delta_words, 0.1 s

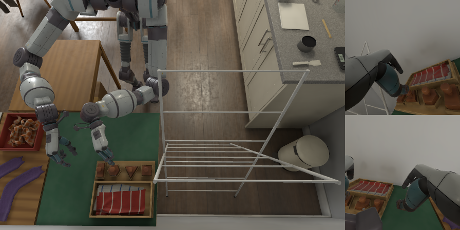R -519 1053 193, 43 79 -43, -14 -41 -90, 27, tips 21 25 153, 22 91 155, 9 54 93. L -315 1052 192, 37 76 -53, -34 64 69, 27, tips 22 -25 153, 22 -91 155, 9 -54 92. Base. Camera 1210, -1 93 37, 100 1 0

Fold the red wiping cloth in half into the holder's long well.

R down 1 away 3 tipaway 0 close 1t500500500i500499500m499500500 L down 1 away 2 tipaway 0 open 1t500500500i500500500m500500500
